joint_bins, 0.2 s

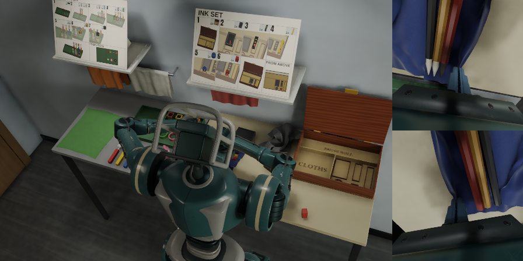R joints 58 -1 -81 79 57 -92 -4, 399 84 13, 0 0 -100, 99 -16 0, 2. L joints 72 52 -97 105 73 -72 -33, 417 233 13, 0 0 -100, -100 0 0, 2. Torso joints 429. Base. Camera -568 -419 1512, 56 36 -75, 39 -91 -15

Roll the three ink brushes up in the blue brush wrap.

128 130 128 133 128 126 131 12 129 130 128 132 128 127 130 13 128 128 128 128
